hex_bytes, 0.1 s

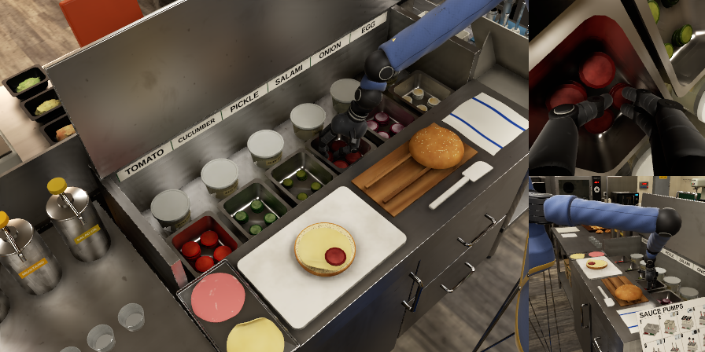R 126 1338 1196, -37 93 3, -92 -37 7, 14, tips 0 -18 176, 15 18 178, -15 17 178. Base. Camera 1369, -5 77 64, 100 7 0

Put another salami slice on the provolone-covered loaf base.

7FB825815800800800E8B800800800800800800800800800800800800
